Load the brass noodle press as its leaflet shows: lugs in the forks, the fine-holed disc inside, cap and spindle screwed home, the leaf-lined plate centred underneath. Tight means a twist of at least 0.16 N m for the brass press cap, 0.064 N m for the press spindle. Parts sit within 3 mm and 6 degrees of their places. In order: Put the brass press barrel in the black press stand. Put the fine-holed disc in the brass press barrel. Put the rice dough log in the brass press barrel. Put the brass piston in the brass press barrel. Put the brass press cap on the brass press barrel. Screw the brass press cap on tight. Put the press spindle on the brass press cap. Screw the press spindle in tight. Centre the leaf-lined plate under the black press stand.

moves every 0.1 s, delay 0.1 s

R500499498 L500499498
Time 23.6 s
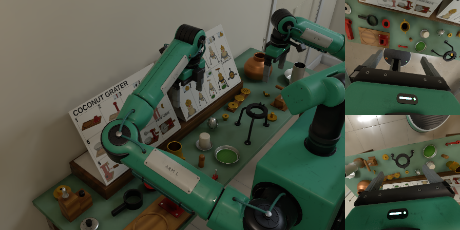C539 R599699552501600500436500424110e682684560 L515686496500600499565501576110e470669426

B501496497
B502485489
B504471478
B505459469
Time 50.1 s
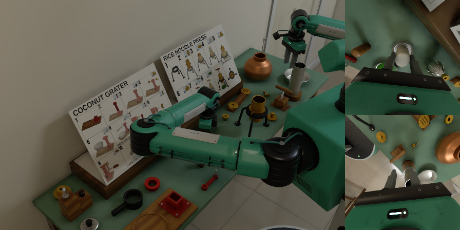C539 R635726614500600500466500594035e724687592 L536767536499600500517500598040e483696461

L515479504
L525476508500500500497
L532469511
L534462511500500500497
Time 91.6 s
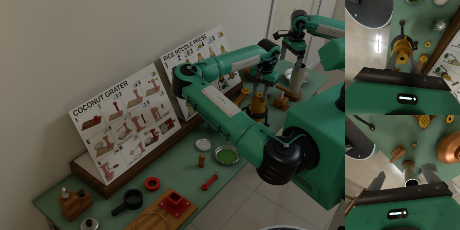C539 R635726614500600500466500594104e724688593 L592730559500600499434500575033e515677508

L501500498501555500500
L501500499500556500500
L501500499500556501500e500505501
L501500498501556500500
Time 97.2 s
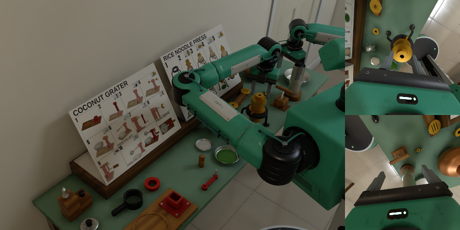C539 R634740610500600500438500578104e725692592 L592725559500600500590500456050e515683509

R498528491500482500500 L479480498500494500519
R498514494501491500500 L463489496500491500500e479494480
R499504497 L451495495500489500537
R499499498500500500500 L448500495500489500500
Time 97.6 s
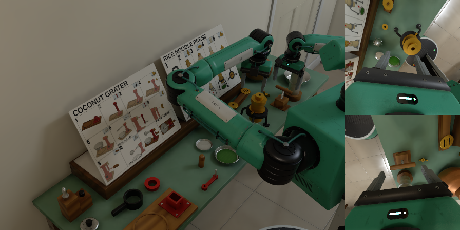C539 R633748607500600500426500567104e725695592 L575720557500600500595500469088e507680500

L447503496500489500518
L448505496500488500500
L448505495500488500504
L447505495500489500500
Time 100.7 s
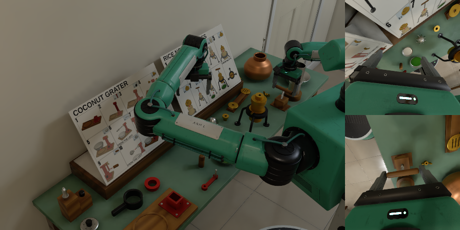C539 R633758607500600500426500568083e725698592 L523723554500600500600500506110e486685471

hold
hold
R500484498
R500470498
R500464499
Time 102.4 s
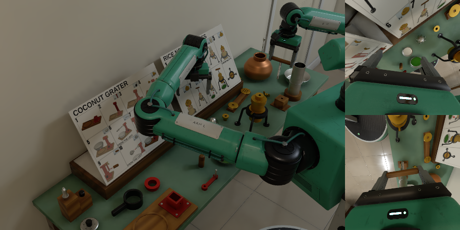C539 R614705586500600500417500556083e701672598 L523723554500600500600500506110e486685471

R468488460499496500500e458486503
R467499459499496500500e457490502
R469508460500496501500
R473510465500496501500
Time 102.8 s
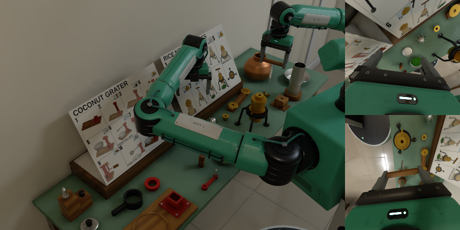C539 R600702569501600500414501550083e683666599 L523723554500600500600500506110e486685471

R480507473
R490503486
R498501495
R501499499
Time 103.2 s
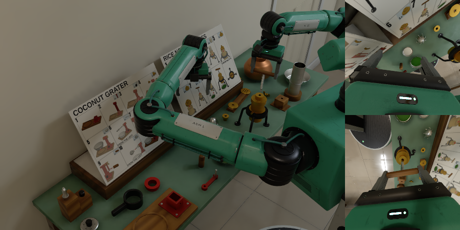C539 R592704560500600500412500548083e675666598 L523723554500600500600500506110e486685471

hold
hold
hold
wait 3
R502505500
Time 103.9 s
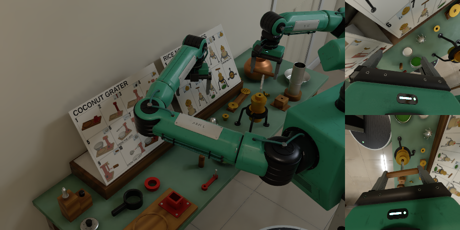C539 R593704560500600500412500548083e675666598 L523723554500600500600500506110e486685471

R502511500
R502514500
R501514500
R501513500
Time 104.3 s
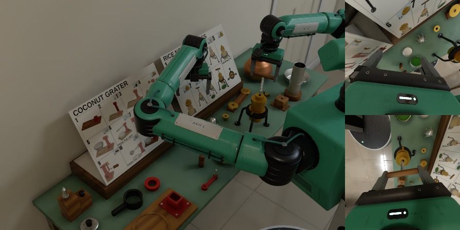C539 R593709560500600500412500548083e676669599 L523723554500600500600500506110e486685471

R501512499
R501507499
hold
hold
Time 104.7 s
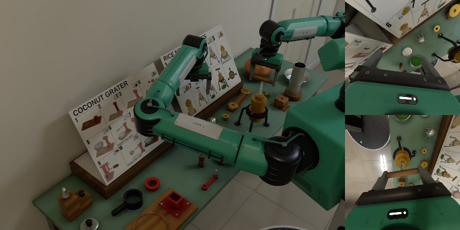C539 R593713560500600500412500548083e676671600 L523723554500600500600500506110e486685471

R502503499500523499500e501495499
R502503499500546500500
R502503499500554500500
R501503499500555500500e502488497
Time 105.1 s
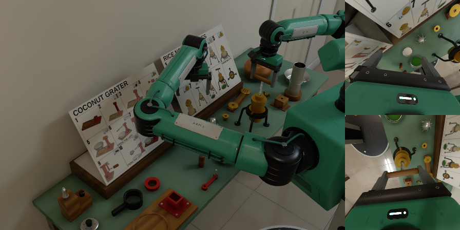C539 R593713560500600500441500581083e677668599 L523723554500600500600500506110e486685471

R501503499500554500500
R501503499500555500500
R501503500500555500500
R501503500499556500500
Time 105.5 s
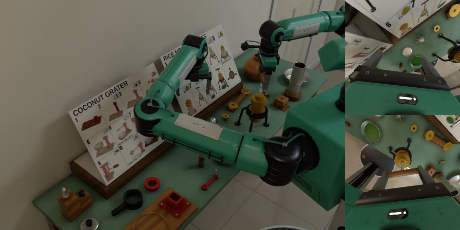C539 R593713560500600500518500598083e678662597 L523723554500600500600500506110e486685471

R501503500499556500500e502488496
R501503500499555500500
R501503500500556500500
R502503501500555500500e502488495
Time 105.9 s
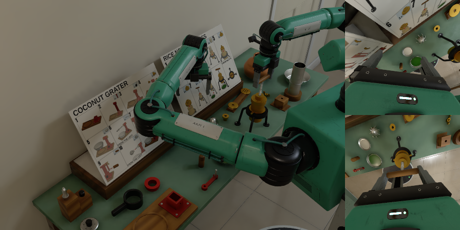C539 R593713560500600500584500554083e678656595 L523723554500600500600500506110e486685471

R502503501499555500500
R502503501500551500500
R502503501500533500500
hold
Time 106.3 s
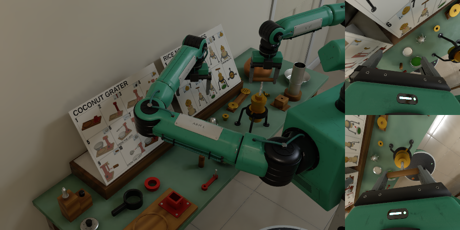C539 R593713560500600500598500481083e679651593 L523723554500600500600500506110e486685471

hold
hold
R502503500500500500527
hold
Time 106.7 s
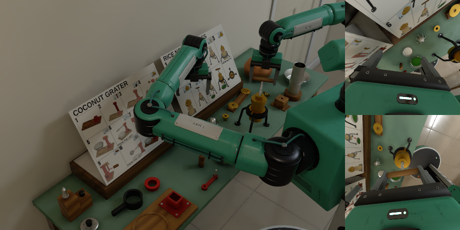C539 R593713560500600500597500477091e679651593 L523723554500600500600500506110e486685471

hold
hold
R496499491501499500500
R487499478501496500500
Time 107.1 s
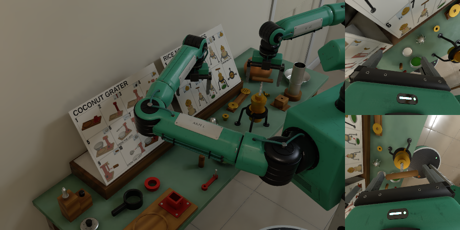C539 R592714559500600500597500477110e678651593 L523723554500600500600500506110e486685471

R473500474500492500500e463494494
R459501482500490500500e454497493
R456501496500488500500
R464500509500488500500
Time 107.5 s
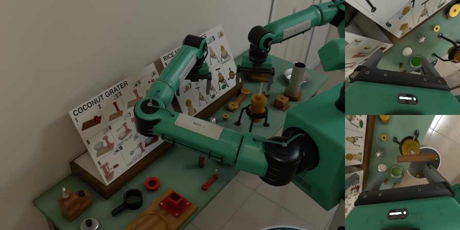C539 R577714552501600500600499492110e661650590 L523723554500600500600500506110e486685471

R477500519500488501500
R490499524500488501500
R503499524500488501500
R514499521500488501500
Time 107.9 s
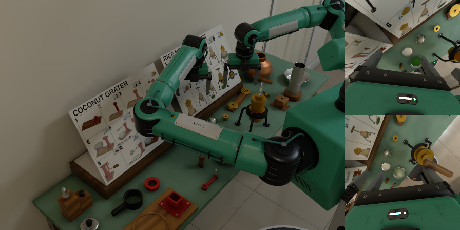C539 R571715561500600500600500510110e659654592 L523723554500600500600500506110e486685471

R525500513500488500500
R532500501501488500500
R532500487501488500500
R527499475500488500500
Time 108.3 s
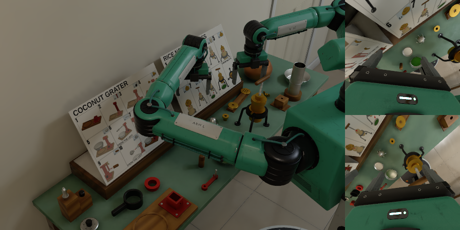C539 R583715562500600500596500528110e670656594 L523723554500600500600500506110e486685471

R516500467500488500500
R504500463500488499500e486495496
R491500466500488499500e475494494
R480500473500488500500
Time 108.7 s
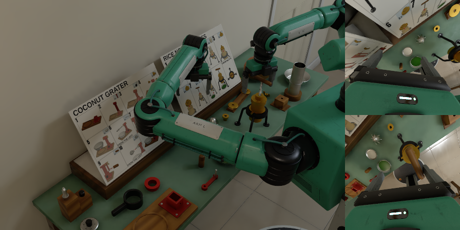C539 R585715548500600501589500545110e665654593 L523723554500600500600500506110e486685471

R475500486499488500500
R475500500499488500500
R482500512500488500500
R491500521500488500500
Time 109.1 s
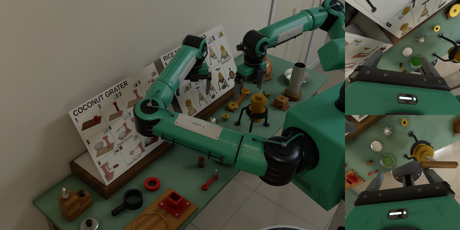C539 R575715547501600500580499560110e656656591 L523723554500600500600500506110e486685471

R504500524500488500500
R517499523500488501500
R528499515501488501500
R535500503501488500500
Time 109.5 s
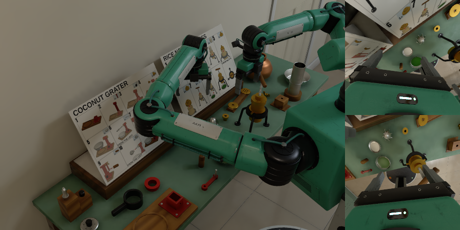C539 R580715556500600500567500574110e664659595 L523723554500600500600500506110e486685471

R535500490500488500500
R530500478500488500500
R521500470500488499500e503496499
R508500466500488499500
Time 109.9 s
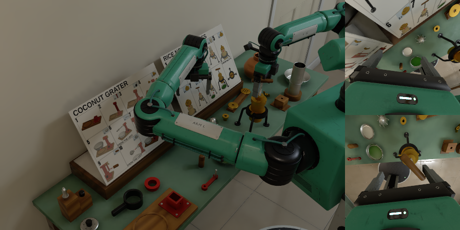C539 R593716548500600500552500585110e672659596 L523723554500600500600500506110e486685471

R494500468500488500500
R484500475500488500500
R479500488500488499500
R477500501499488500500
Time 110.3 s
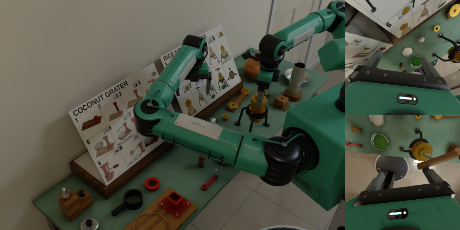C539 R587716538501600501536499593110e661658594 L523723554500600500600500506110e486685471

R482500514499488500500
R492499525500488500500
R505499528500488501500
R519500527500488501500
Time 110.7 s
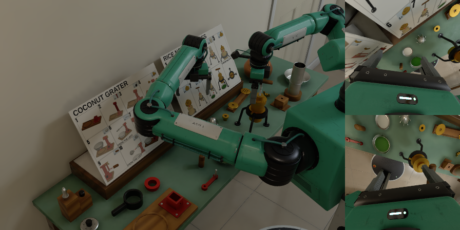C539 R583716547501600500518500598110e662662595 L523723554500600500600500506110e486685471

R529500519500488500500
R536499508501488500500e534504505
R536500495501488500500e530501503
R532500483500488500500
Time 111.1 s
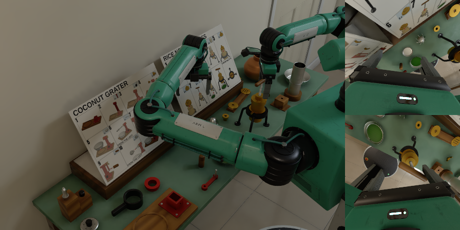C539 R597716552500600500500500600110e676664598 L523723554500600500600500506110e486685471

R522500474500489499500
R510500470500488499500
R497500472500488500500
R486500479500488500500
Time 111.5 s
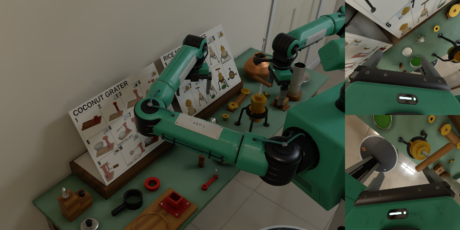C539 R601717540500600501482499598110e674664598 L523723554500600500600500506110e486685471

R479500490500488500500
R476500504500488500500
R482499517499488500500
R491499527499488500500e508510504
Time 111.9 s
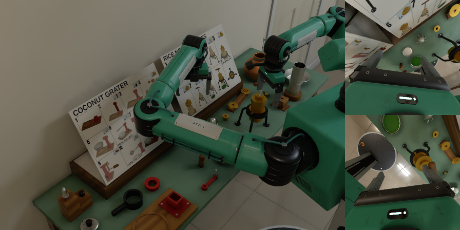C539 R592717541501600500464500593109e666666597 L523723554500600500600500506110e486685471

R503500532500488500500e520508505
R517500531501488500500
R528500524501488501500
R535500513500488501500
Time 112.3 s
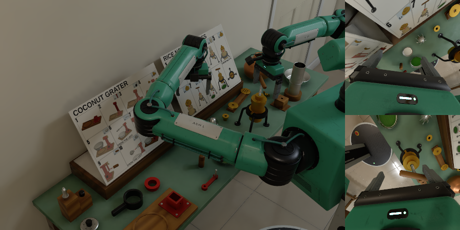C539 R598717554500600500448500585110e678669599 L523723554500600500600500506110e486685471

R523499507500491500500
R497498508
R476498509500499499460
R470499509
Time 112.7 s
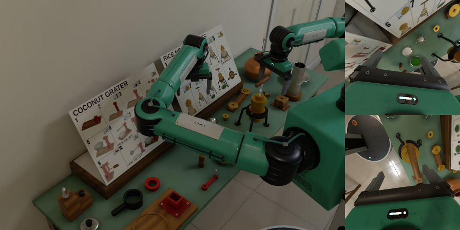C539 R599717558500600500441500580107e681671600 L523723554500600500600500506110e486685471

R478499507
R491499503
hold
hold
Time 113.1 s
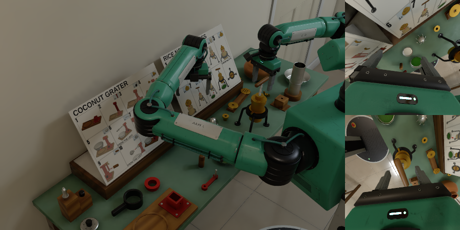C539 R593717560501600500441501581070e676671600 L523723554500600500600500506110e486685471

hold
hold
hold
hold
R501499499500500500460
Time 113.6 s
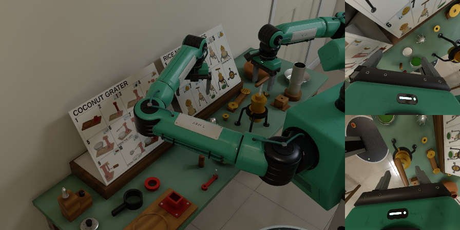C539 R593717560501600500441500581070e676671600 L523723554500600500600500506110e486685471

R501499499500500500460
R501499499500500500460
R501499499501500500472
hold
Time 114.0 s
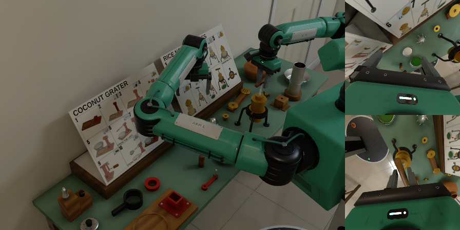C539 R593717560501600500441500581017e676671600 L523723554500600500600500506110e486685471

hold
R500499499500509501500
R500499499500524501500
R501499499500535500500e503492499
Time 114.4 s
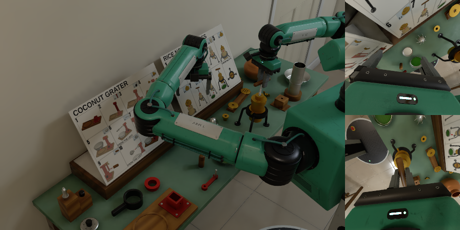C539 R593717560500600501455499589017e676670600 L523723554500600500600500506110e486685471

R501499499500539500500
R501499499500538500500
R501499499500538501500
R501499500500530501500
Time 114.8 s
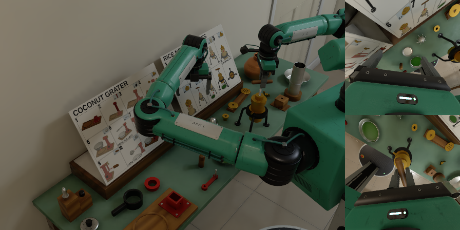C539 R593717560500600500511500599018e677667599 L523723554500600500600500506110e486685471

R501499500500514500500
hold
hold
R500499500500515500495e500496499
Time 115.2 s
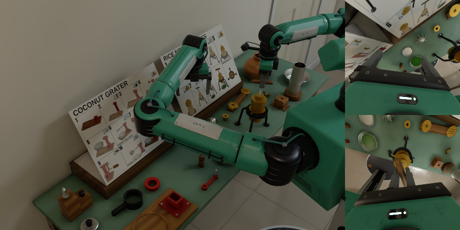C539 R593717560500600500524500597018e677666599 L523723554500600500600500506110e486685471

R500499500500529500500
R501499500500534500495
R501499500500533501500
R501499500500522501500
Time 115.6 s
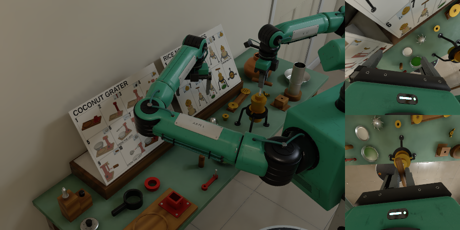C539 R593717560500600500563500577019e678663598 L523723554500600500600500506110e486685471

R501499501500509500495e500497499
hold
hold
hold
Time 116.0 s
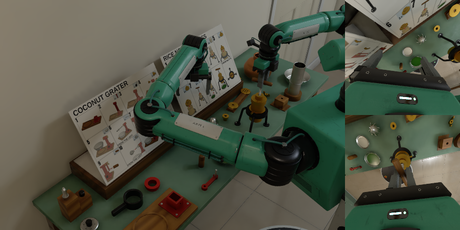C539 R593717560500600500568500573020e678662597 L523723554500600500600500506110e486685471

R501499500501501500505
hold
hold
R501499500500501500525 L501507494500488494500
R501498500 L501516488499475487500
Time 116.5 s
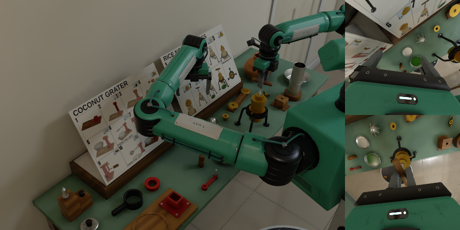C539 R593717560500600500569500573041e678662597 L523724553503600500599497513110e486686469

R500491499 L500524482495463481500
R500482498 L499527480491457478500
R501478499 L499529478487455476500
R502479501 L500529478484456476500e493525469
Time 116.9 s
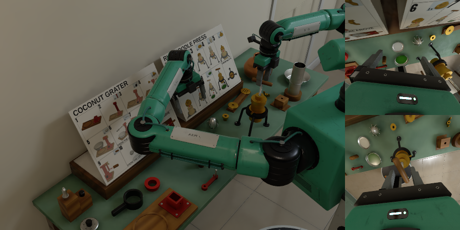C539 R593711560500600500569500572045e678660597 L523736545534594499569475568110e481697457

R504482510 L500525481484464480500e495517473
R508485521500500500540 L499519485487475486500
R513487534500500500540 L500510492493488493500
R517487543500500500540
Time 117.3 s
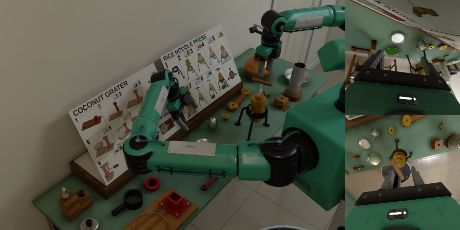C539 R596704569500600500569500572070e684659596 L522744539554584500532480593110e480703447

R518487547500500500540e524504500
R517486545 L501499500500500500500
R514486537
R511488529
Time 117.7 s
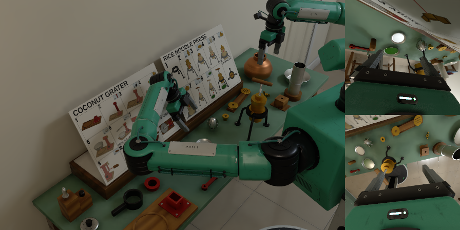C539 R602698588500600500569500572110e693661596 L522744539555584500531480593110e480703447

R506493515
hold
R501499499
hold
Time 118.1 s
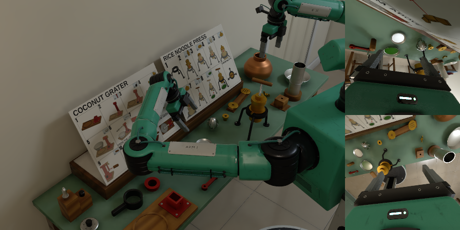C539 R604697592500600500569500572110e695661596 L522744539555584500531480593110e480703447

hold
hold
L501499500
L502498500
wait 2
